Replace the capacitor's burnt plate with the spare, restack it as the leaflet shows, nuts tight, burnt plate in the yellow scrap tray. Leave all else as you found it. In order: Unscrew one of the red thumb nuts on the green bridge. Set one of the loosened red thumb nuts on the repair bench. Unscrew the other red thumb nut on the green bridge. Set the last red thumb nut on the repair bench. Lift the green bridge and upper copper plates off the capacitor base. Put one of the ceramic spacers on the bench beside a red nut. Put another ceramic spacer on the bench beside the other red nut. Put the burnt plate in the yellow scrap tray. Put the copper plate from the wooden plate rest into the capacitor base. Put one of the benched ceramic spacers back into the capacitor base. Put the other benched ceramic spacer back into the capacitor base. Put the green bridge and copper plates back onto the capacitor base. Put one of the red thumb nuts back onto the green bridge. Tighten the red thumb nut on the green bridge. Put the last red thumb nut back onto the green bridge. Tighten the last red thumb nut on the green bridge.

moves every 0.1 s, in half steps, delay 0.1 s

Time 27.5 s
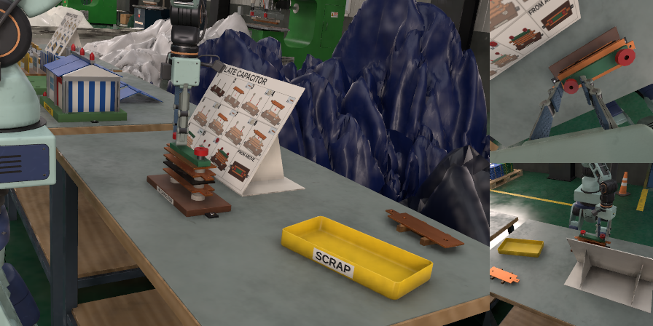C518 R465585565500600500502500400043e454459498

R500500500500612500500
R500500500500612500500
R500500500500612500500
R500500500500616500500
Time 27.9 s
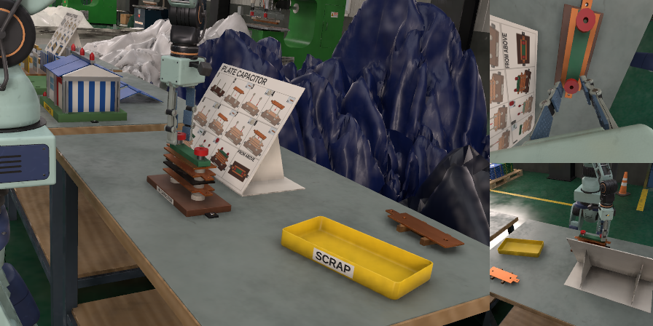C518 R465585565500600500427500431043e447456502

R500498500500616500500
R500498500500614500500
R500500500500612500500
R500500500500614500500
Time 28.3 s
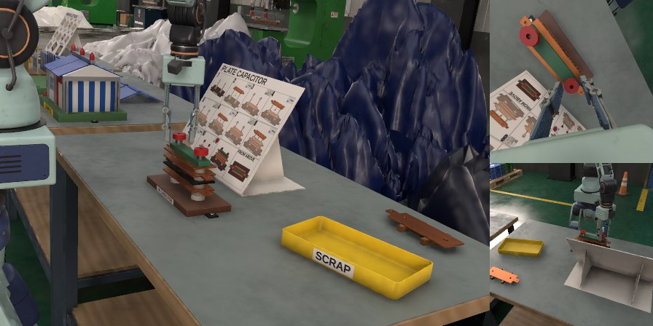C518 R465585564500600500401500511043e440454506

R500500500500612500500
R500500500500612500500
R500500500500612500500
R500500500502616500500
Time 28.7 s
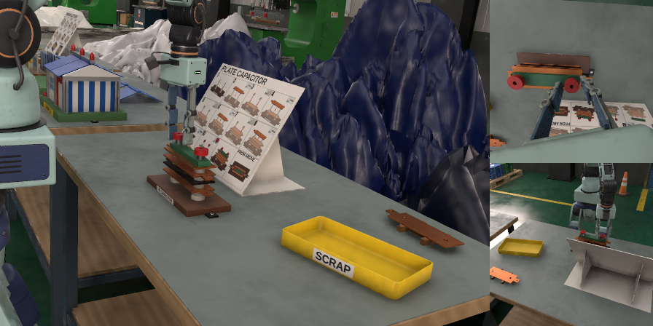C518 R465585564500600500442500582043e433454510

R500500500502616500500
R500500498500614500500
R500500500500612500500
R500500500500614500500
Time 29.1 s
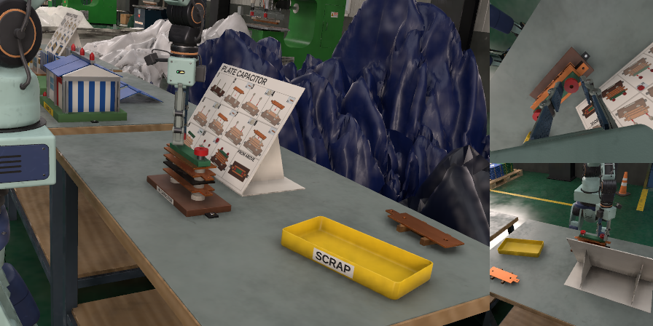C518 R465585564500600500525500597043e427454514

R500500500500614500500
R500500500500612500500
R500500500500612500500
R500502498500610500500
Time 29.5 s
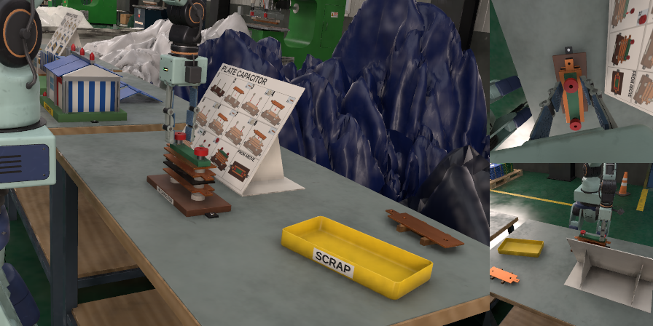C518 R465585564500600500589500545043e420455519

R500502500500610500500
R500500500500604500500
R500500500500576500500
R500500500500534500500
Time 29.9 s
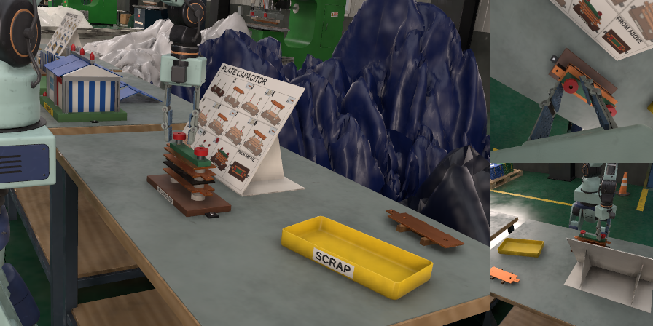C518 R465585564500600500595500468043e415456523

R500500500
hold
hold
R500500500500500500460
R500500500500500500460
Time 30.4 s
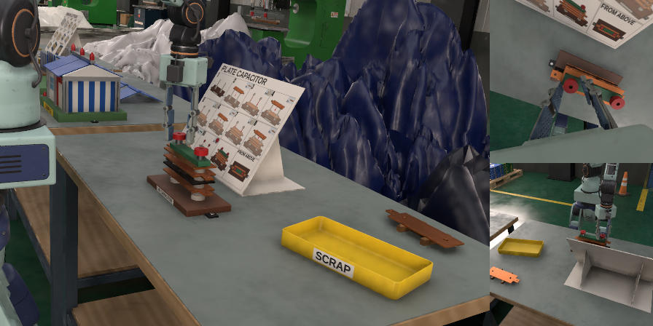C518 R465585564500600500592500461043e415457523

R500500500500500500460
R500500500500500500465
hold
hold
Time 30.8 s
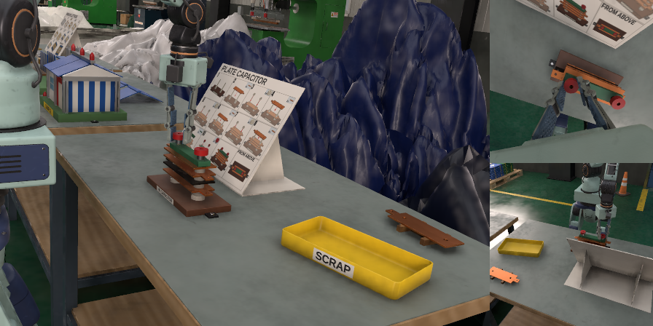C518 R465585564500600500592500461028e415457523

R502500500500478498500
R502500500500440498500
R502500500500410500500
R502500500500396500500
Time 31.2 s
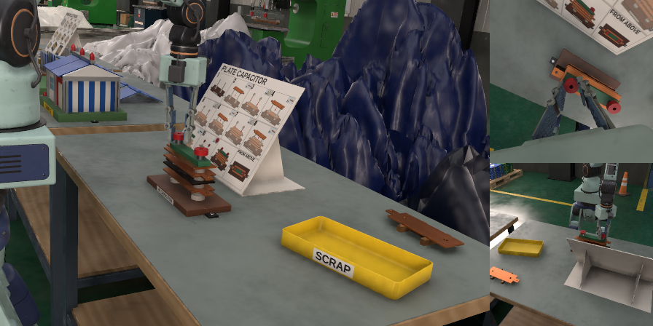C518 R465585564500600500599500489028e418455521

R502500500500388498500
R500500500500384498500
R500500500500388500500
R500500500500388500500
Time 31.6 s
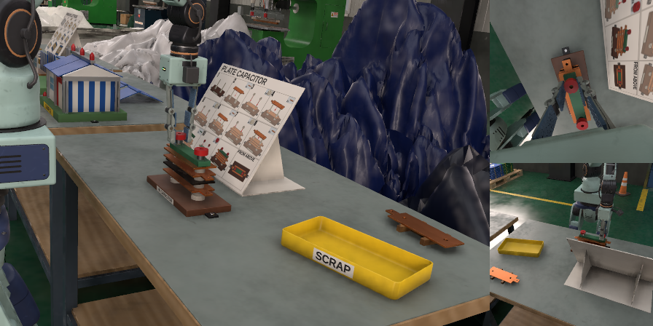C518 R465585564500600500575500566028e424454517

R500500500500386498500e533494475
R500500500500386500500
R500500498500386500500
R500500498500386500500
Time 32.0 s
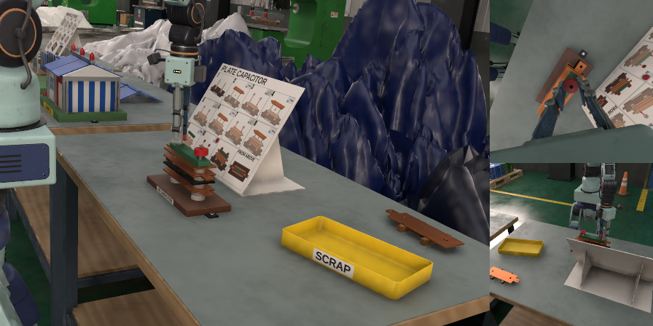C518 R465585565500600500499500600028e431453512

R500498498500388500500
R500498498500388500500
R500498498500384500500
R500498498500386500500
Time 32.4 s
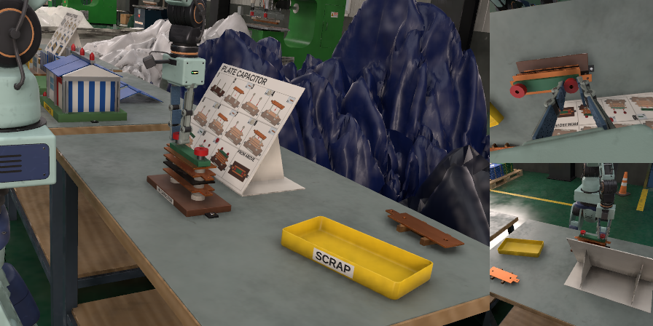C518 R465585565500600500424500565028e437454508

R500498498500386498500
R500498498500388498500
R501498498500386498500
R501498498500386498500
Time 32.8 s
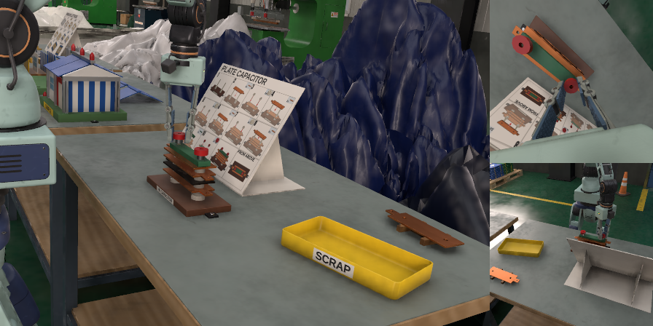C518 R465585565500600500401500485028e444455503

R501498498500386498500
R501498498500388498500
R501498498500388498500
R501500498500386498500
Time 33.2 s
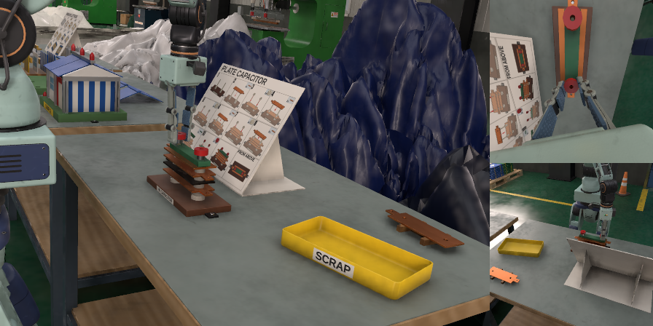C518 R465585565499600500447500415028e451458499

R501500498500388498500
R501498498500384498500
R501498498500384500500
R501500498500384500500
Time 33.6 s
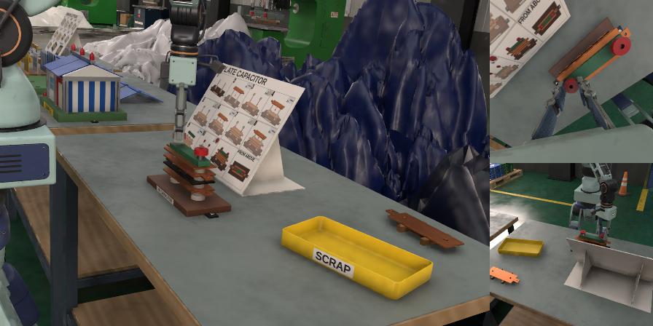C518 R465585565500600500528500404028e458461495

R502500500501388498500
R502500500500398500500
R502496500500422500500
R500492500502464500500
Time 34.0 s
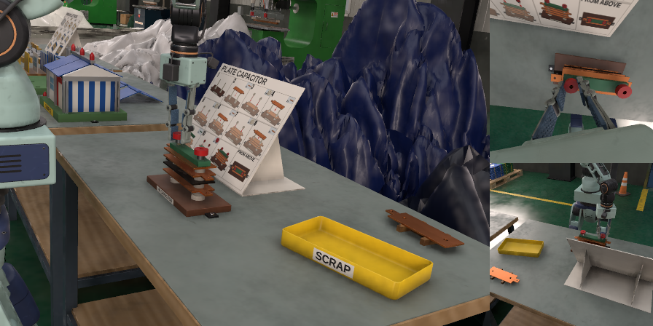C518 R465584564500600499588500453028e464466491

R500494500
R500498500500500500500
R500500500
hold
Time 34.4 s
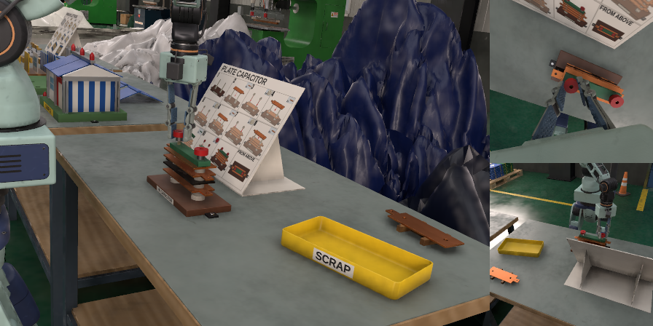C518 R465583564500600500592500461028e464466490

hold
R500492500
R500486500
R500484500
R500484500500502500500
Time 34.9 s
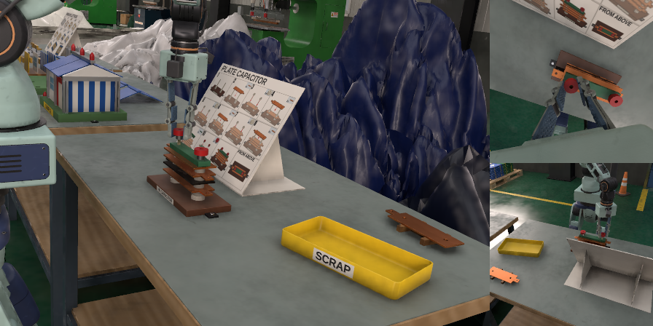C518 R465581564500600500592500460028e463465490

R499482502500516500500
R496482507500534500500
R485488522500560500500
R477498541500584500500
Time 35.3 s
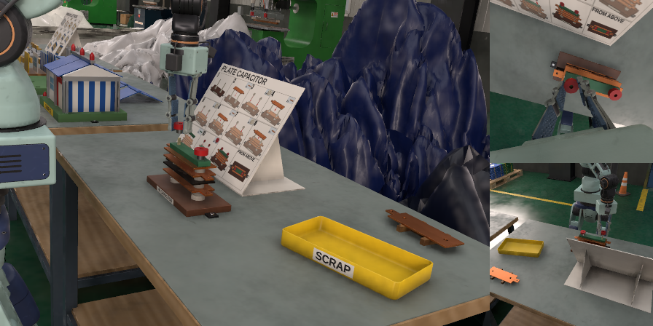C518 R465578566500600500583500445028e460462491

R468508555500598500500
R466516562500602500500
R466520562500604500500
R465522560502604500500
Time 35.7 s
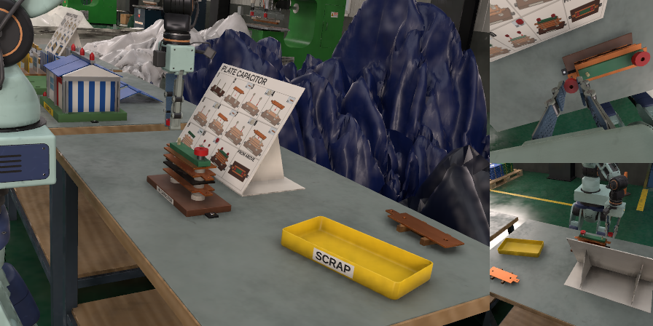C518 R458580577500600499524499403028e452463506

R468528555502606500500
R473532548502606500500
R475538543502608500500
R478542538502608500500
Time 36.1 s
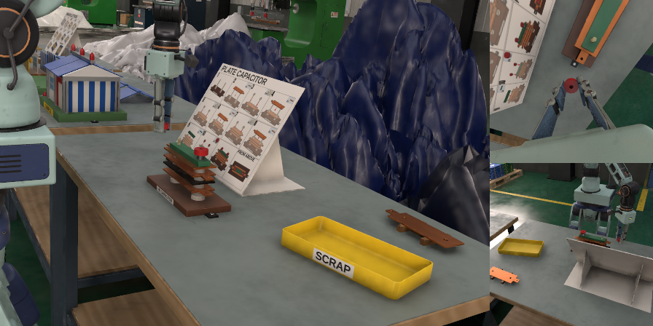C518 R451587589500600500448500415028e444466519

R483548531502604500500
R485552524500604500500e476528545
R489558521502606500500
R491562514502606500500
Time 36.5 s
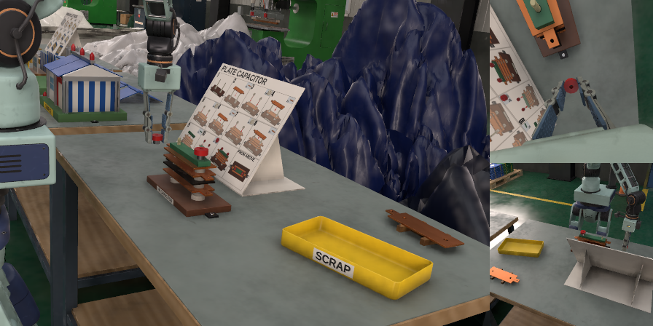C518 R447597595500600499403500477028e438472529

R494562510502598500500
R497556505502584500500
R500548500500560500500
R500534500500532500500
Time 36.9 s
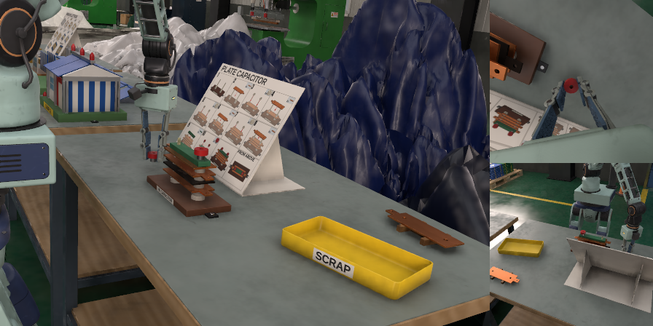C518 R446610597500600500410500543028e433479536

R500516500502512500500
hold
R500502500500500500500
hold
